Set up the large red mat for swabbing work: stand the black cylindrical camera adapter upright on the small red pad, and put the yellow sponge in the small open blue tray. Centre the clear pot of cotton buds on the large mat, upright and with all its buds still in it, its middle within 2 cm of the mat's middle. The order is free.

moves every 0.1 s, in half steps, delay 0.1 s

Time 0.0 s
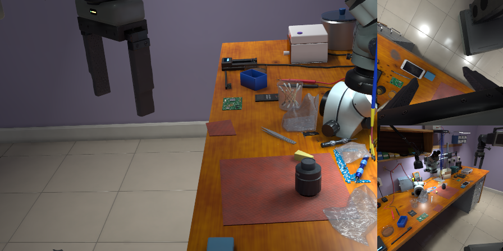C524 R470565424500600500437500578110e451498441

hold
R500502500
R500510500e500512500
R500522500e500522500
R500534500e500534500
R500544500e500540500
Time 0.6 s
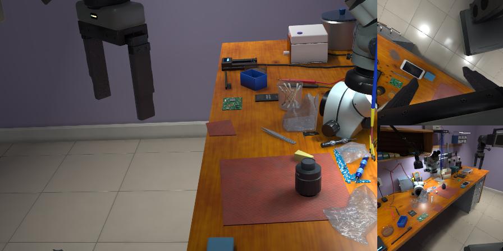C524 R470568424500600500437500578110e451501441

R500554500e500544500
R500560500e500546500
R501560502e500546500
R501558502e500544500
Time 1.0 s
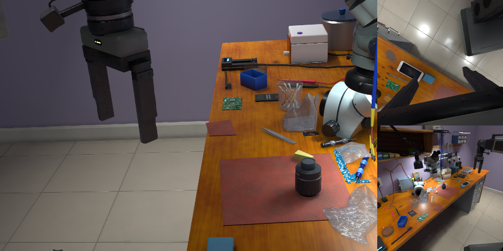C524 R470578424500600500437500578110e451513441

R500560500e500544500
R500558500e500544500
R500558500e500544500
R500556500e500544500
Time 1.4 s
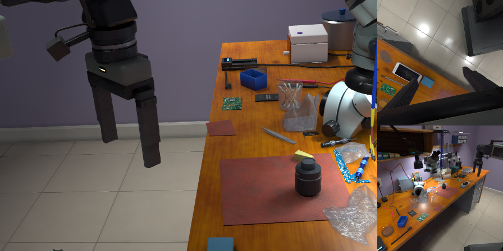C524 R470588424500600500437500578110e451523441

R500558500e500544500
R500560500e500544500
R500556500e500544500
R500558500e500544500
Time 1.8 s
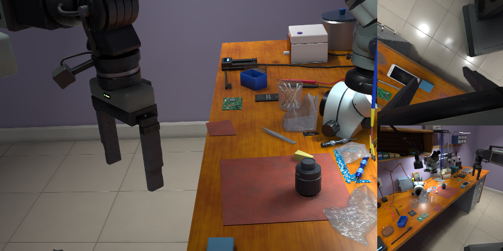C524 R470597424500600500437500578110e451530441

R500558500e500544500
R500558500e500544500
R502554499e500544500
R500548500e500544500
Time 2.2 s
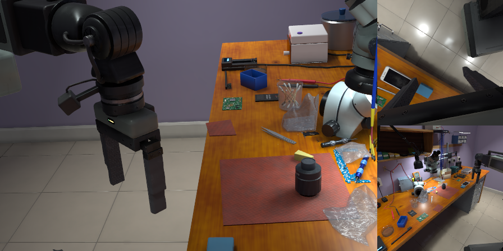C524 R470608424500600500437500578110e451543441

R500538500e500538500
R500520500e500522500
hold
hold
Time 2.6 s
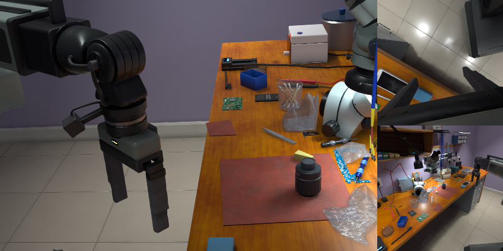C524 R470615424500600500437500578110e451548441

R519500512500504500474
R543500524500508500500
R569500536500510500500
R587498544502514499500
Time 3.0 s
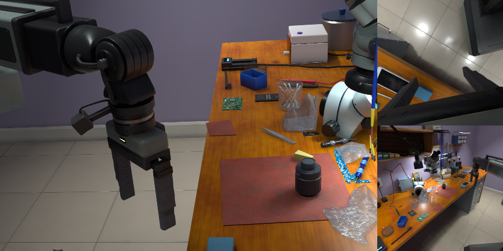C524 R474615426500600500440500580110e455548443

R596498550502516499500
R598500551499516498500
R596500551499516498500
R596500551502516499500
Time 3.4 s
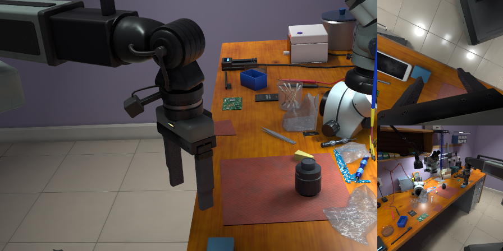C524 R494615436499600500449500586084e473548451

R596500551502516499500
R596500551501516497500
R596500551499516498500
R596500550499516498500
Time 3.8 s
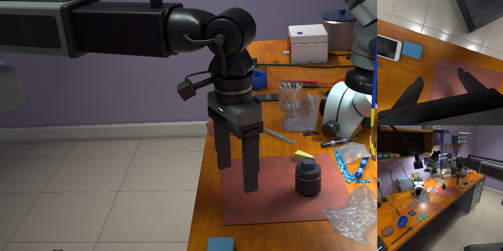C524 R514615448499600500460500592084e492548459

R596500551502516499500
R593500548502516499500
R585500543501514497500
R572500537499510498500
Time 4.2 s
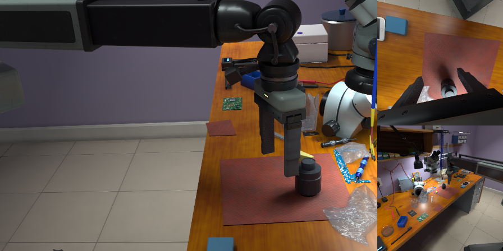C524 R535615458499600500471500596084e512548468

R553500527499508498500
R537500520502506499500
R519500510
R506500504
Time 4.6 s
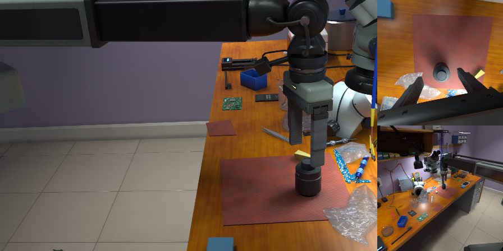C524 R547615465500600500478500598084e524548473

R501500502499500498500
hold
hold
hold
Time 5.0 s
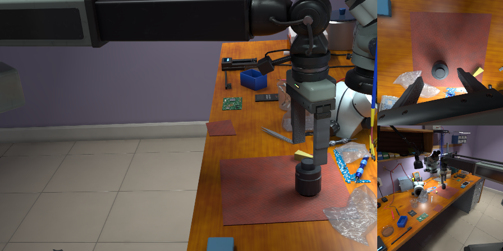C524 R548615465500600500478500598084e524548473

R500510500e500510500
R500526500e502526499
R500542500e502540499
R500552500e502544499
R500558500e502546499
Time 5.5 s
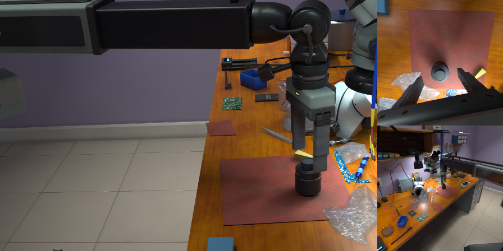C524 R548620465500600500478500598084e524553473

R500558500e502546499
R500552500e500544500
R500538500e500538500
hold
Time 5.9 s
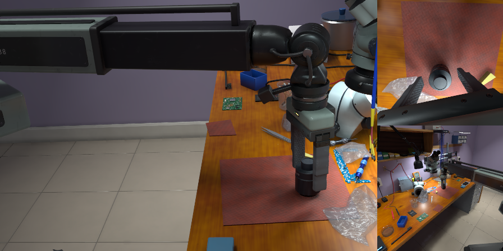C524 R548630465500600500478500598084e524563473

hold
hold
hold
hold
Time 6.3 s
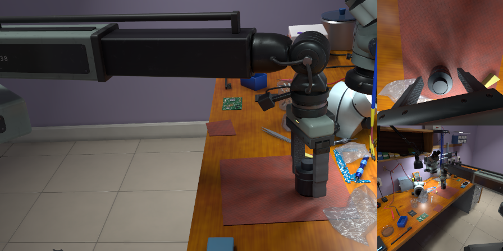C524 R548632465500600500478500598084e524565473

R498500501
R497500503500500500460
R499500503500500500460
R501500502500500500460
R500500500500500500466
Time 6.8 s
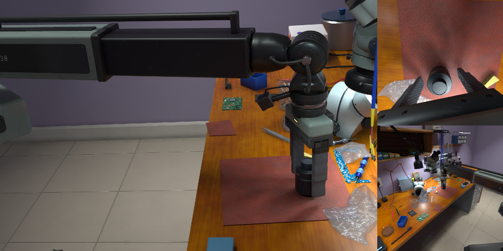C524 R548632466500600500478500598076e523565474

hold
hold
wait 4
R500494500
R500482500e502482499
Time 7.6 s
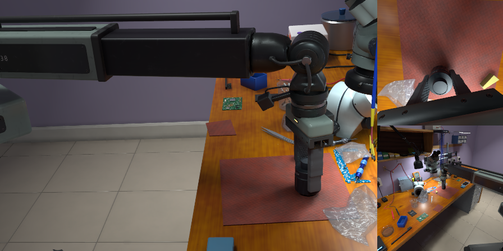C524 R548632466500600500478500598047e523565473

R500466500e502468499
R500458500e502458499
R500460500e502462499
R500476500e502476499
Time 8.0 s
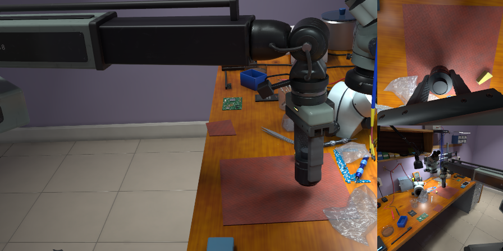C524 R548625466500600500478500598047e523559474

R500492500
hold
hold
hold
R489498521500504500500
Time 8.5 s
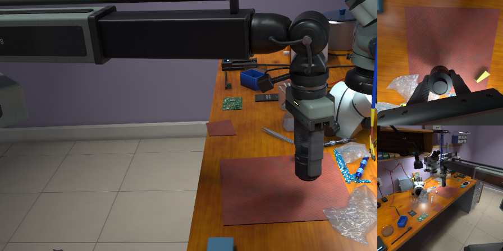C524 R548623466500600500478500598047e523556473

R477498547500508500500
R465498573500512500500
R457500591501516502500
R453500601501518502500
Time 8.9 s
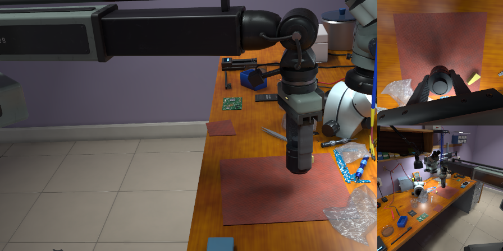C524 R542623477500600500485500599047e516556486

R451500602500518500500
R451500602502518499500
R451500602503518501500
R453500601501516502500
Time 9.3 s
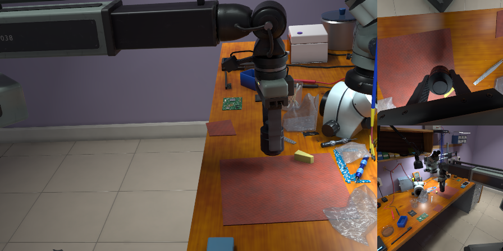C524 R533623496501600499496501600047e508556501

R453500603501516502500
R453500601503518501500
R451500602502518499500
R453500601502518499500
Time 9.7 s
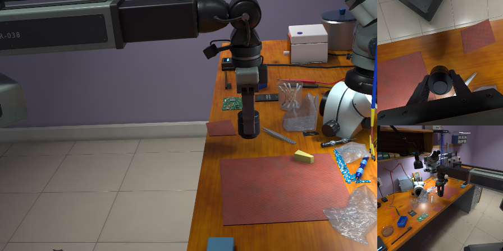C524 R523623518500600500509500600047e498556519

R454500599501516502500
R458500588501514502500
R464500575502514499500
R474500557502510499500
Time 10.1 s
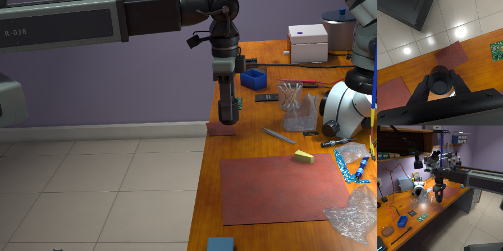C524 R513623539500600499521501598047e488556537

R482500539503506501500
R491500521501504502500
hold
R500500500
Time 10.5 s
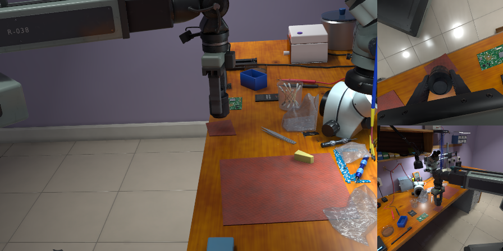C524 R509623548500600500527500596047e484556544

hold
R500502500
R500510500e497512499
R500526500e497526499
R500538500e497538499
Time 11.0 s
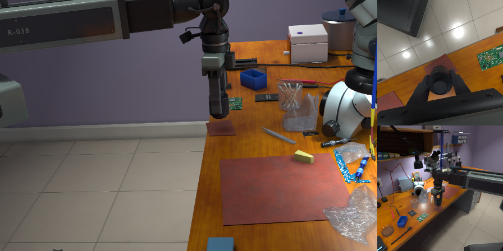C524 R509624548500600500527500596047e484557544

R500540500e497542499
R500532500e497534499
R500516500e497518499
hold
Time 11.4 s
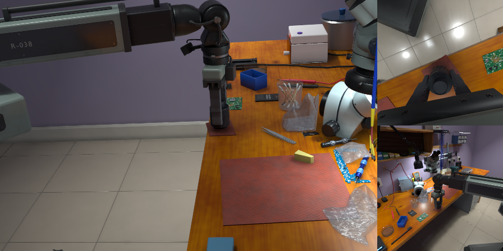C524 R509632548500600500527500596047e484565544

hold
R500500500500500500525
hold
hold
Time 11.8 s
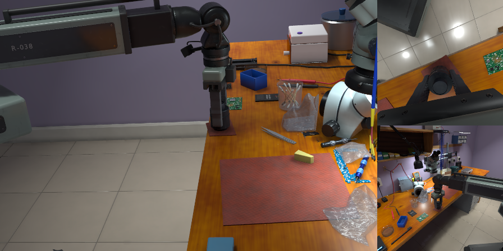C524 R509632548500600500527500596047e484565544

hold
hold
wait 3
R500494500
R500482500e497482499
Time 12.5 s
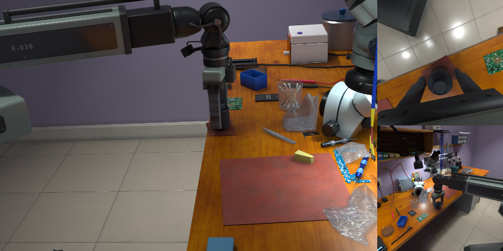C524 R509632548500600500527500596072e484565544

R500466500e497468499
R500452500e497458499
R500444500e497454499
R500442500e497454499
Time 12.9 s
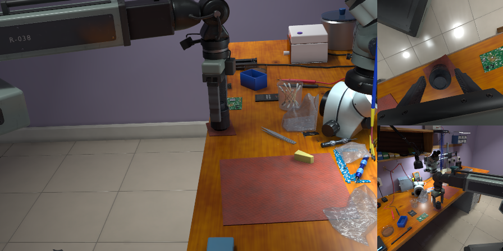C524 R509626548500600500527500596072e484559544

R500446500e497456499
R500458500e497458499
R500476500e497476499
hold
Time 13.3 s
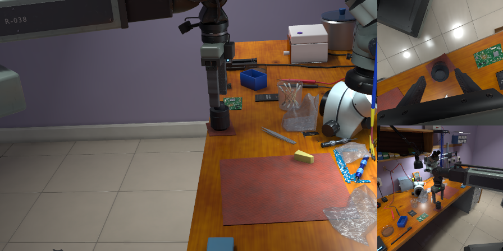C524 R509616548500600500527500596072e484548544

hold
R500500500
hold
R501498497500500500466
R511498485500504500500
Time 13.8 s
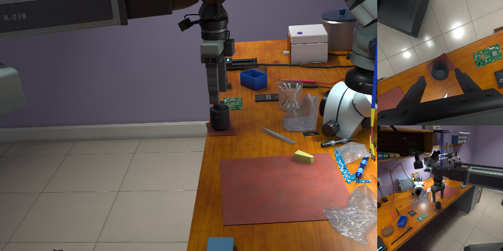C524 R509616548500600500527500596072e484549544

R525500469500508500500
R545500449500514500500
R559500435499518498500
R564500427499520498500
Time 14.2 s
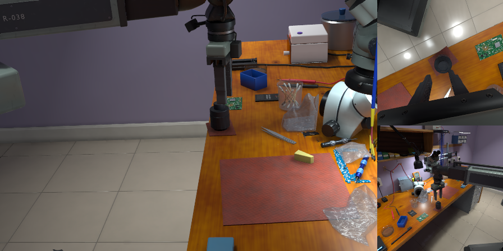C524 R514616542499600500533500595038e489548539

R564500425500522500500
R564500425500522500500
R566500424499522498500
R564500425497520499500
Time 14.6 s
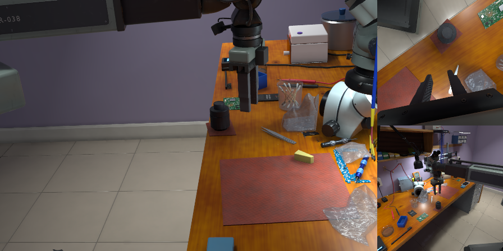C524 R528615526499600501547500588038e503548525

R564500425497520499500
R564500425500522500500
R564500427500522500500
R556500434499518498500
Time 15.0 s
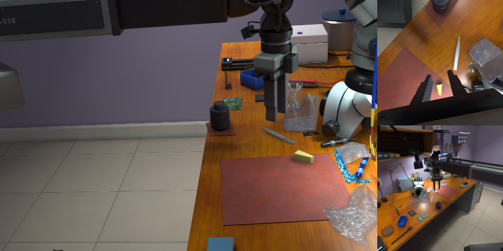C524 R543615508499600501562500578038e520548508

R547500444499514498500
R537500456499512498500
R527500469497510499500
R513500484
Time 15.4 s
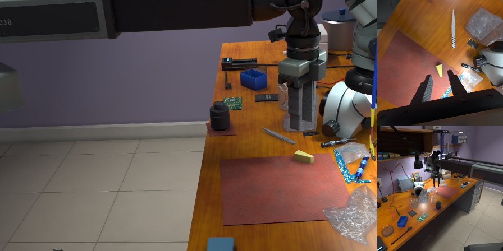C524 R552615497500600501569500572038e527548501

R505500496
hold
hold
hold
R500508500e499510498
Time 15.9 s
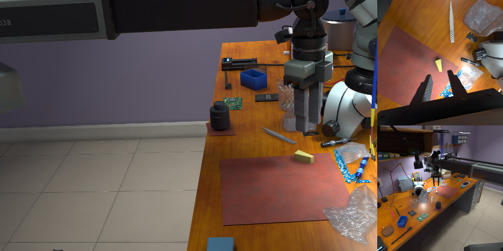C524 R554615495500600500571500571038e529548500

R500524500e501524497
R500540500e501538497
R500552500e502544499
R500558500e502546499
